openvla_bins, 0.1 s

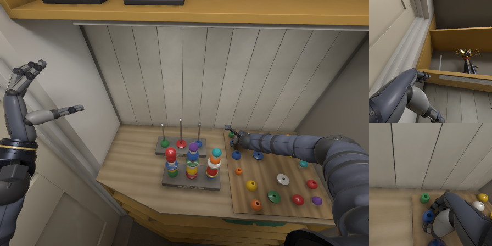R 273 109 931, -24 53 82, 58 -60 55, 15, tips 15 24 124, 16 64 125, 6 43 72, -10 40 63, -21 39 57. L -293 -82 394, 49 -62 62, 48 78 40, 96, tips 15 12 123, 21 -106 124, 4 -106 125, -13 -107 122, -28 -104 102. Camera 787, 0 -68 -73

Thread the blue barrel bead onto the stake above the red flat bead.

127 123 123 128 127 127 2 128 128 128 128 128 128 128 128 127 128 128 127 128 128 128 128 128 128 128 128 128 255 128 128 128 128 128 128 128 128 128 128 128 128 128 128 128
